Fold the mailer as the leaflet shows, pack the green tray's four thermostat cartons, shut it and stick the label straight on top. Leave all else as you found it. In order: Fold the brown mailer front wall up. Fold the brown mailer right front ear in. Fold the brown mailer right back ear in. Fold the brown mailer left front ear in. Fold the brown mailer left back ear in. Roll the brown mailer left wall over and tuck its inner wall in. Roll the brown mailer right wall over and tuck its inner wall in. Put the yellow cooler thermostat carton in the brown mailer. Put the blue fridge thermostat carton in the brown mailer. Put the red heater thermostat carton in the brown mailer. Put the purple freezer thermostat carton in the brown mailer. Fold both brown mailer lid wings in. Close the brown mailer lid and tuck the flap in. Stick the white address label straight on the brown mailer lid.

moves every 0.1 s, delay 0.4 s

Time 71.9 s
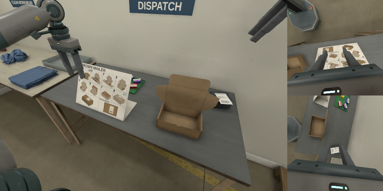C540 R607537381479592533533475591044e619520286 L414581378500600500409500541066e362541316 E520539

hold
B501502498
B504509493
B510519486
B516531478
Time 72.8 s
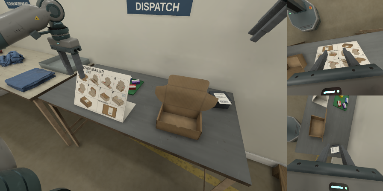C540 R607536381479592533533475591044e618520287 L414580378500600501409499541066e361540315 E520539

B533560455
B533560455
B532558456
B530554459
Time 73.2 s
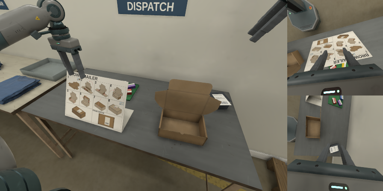C540 R607537381479592533533475591044e620520286 L414581378500600500409500541066e363540312 E520539

B526548464
B521540470
B516531477
B511521485
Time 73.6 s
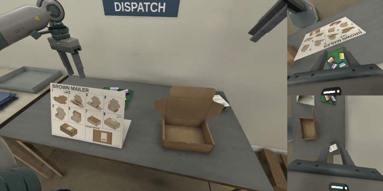C540 R607537381479592533533475591044e620520285 L414581378500600500409500541066e363540311 E520539

hold
hold
hold
hold
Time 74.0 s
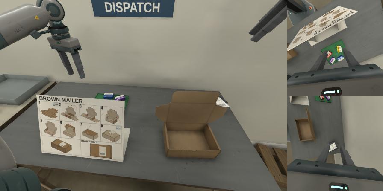C540 R607537380479592533533475591044e620520285 L415581377500600500409500541066e363540313 E520539

hold
hold
hold
hold
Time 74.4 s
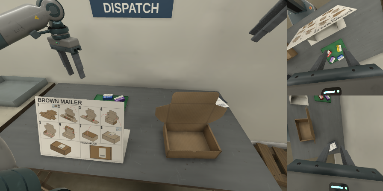C540 R607536380479592533533475591044e619520286 L414580378500600500409500541066e361540316 E520539

hold
hold
hold
hold
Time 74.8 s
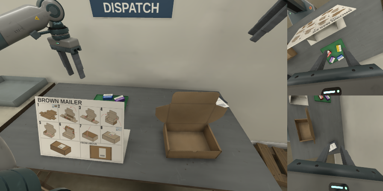C540 R607537381479592532533475591044e619520286 L414581378500600500409500541066e362540315 E520539

L501522515
L501545529
L501568538
L501579538
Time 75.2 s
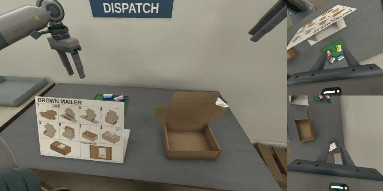C540 R607537380479592533533475591044e619520286 L414581378500600500409500541066e362540316 E520539

L501584534e513520518
L501586532e515521519
L501586529e518521521
R501499497 L500585527e519524521
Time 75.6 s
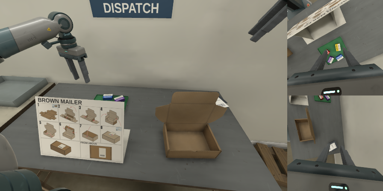C540 R607537381479592533533475591044e619520286 L414595387500600499409500541066e364543319 E520539

L500573520e517522518
L500557512
L501534505
hold
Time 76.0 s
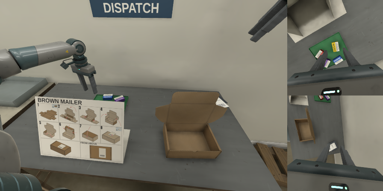C540 R607536380479592533533475591044e619520286 L414623397500600499409500541066e368549325 E520539

hold
hold
hold
hold
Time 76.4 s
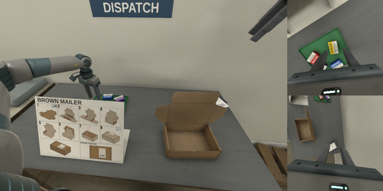C540 R607537380479592533533475591044e619520286 L414641401500600499409500541066e372555329 E520539

L504518496500498500500
L506535494500497500500
L507543493500497500500
L505537496
L503525498
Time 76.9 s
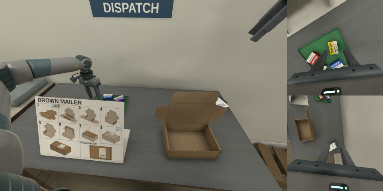C540 R607536380479592533533475591044e619520286 L414641402500600500409500541066e372556329 E520539

L501516499501500500496
L500508499
L500503499500500500496
L500500499500500500496
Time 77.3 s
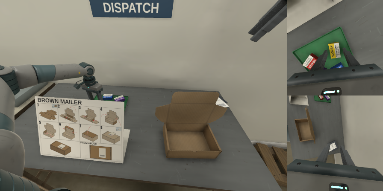C540 R607536380479592533533475591044e619520286 L416653400500600500408500538066e373560330 E520539

L501499499500500500496
L500499499500500500496
L500498498500500500496
L500498498500500500496
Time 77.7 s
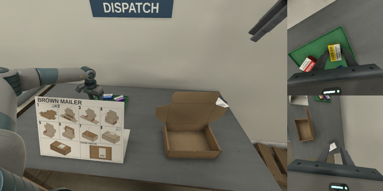C540 R607536380479592533533475591044e619520286 L416657400500600500408500538060e374562331 E520539

L501498498500500500496
L501498499500500500496
L501499499500500500496
L500499499500500500496
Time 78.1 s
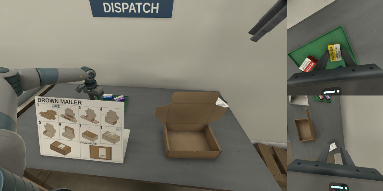C540 R607536380479592533533475591044e619520286 L416658400500600500408500538052e374562331 E520539

L500499499501500500496
hold
L500498499500500500496
L500492499500500500505
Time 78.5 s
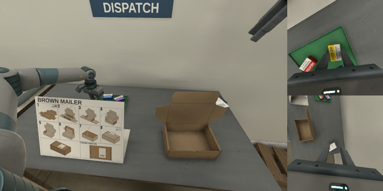C540 R607536380479592533533475591044e619520286 L416657400500600500408500538045e374562331 E520539

L502482499
L507459497e500484500
L514437494e499477499
L525423490500499500500e501472500
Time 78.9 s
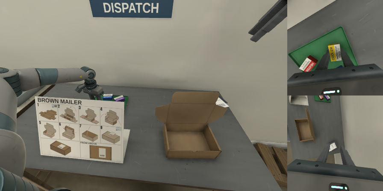C540 R607536380479592533533475591044e619520286 L416657400500600500408500538043e374562331 E520539

L535421486500497500500e506470503
L544424482499496500500
L550429479499495500500
L555433476499495500500
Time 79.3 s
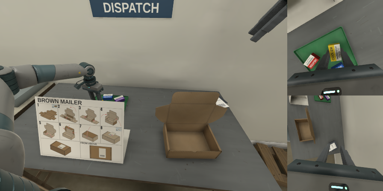C540 R607537380479592533533475591044e619520286 L418648400500600500408500538043e373558330 E520539

L559438472500495500500
L562442469500495500500
L564447465500495500500e531471516
L566453462499495500500e535470517
